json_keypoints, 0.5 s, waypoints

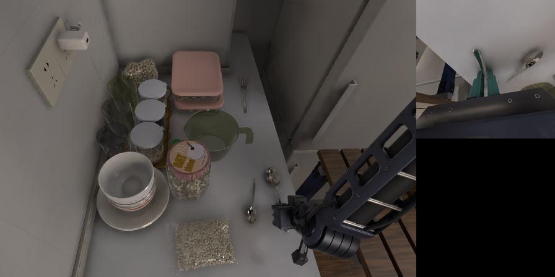R 137 437 16, 53 0 -85, 0 100 0, 9. Camera -98 696 657, 60 -9 -80, -7 -100 6
{"arm": {"points": [74.1, 436.4, 117.5, 137.5, 422.3, 15.6, 137.4, 450.9, 15.6]}}

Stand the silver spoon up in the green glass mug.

{"arm": {"points": [75.0, 438.7, 180.8, 138.4, 428.9, 78.9, 138.3, 448.9, 78.9]}}
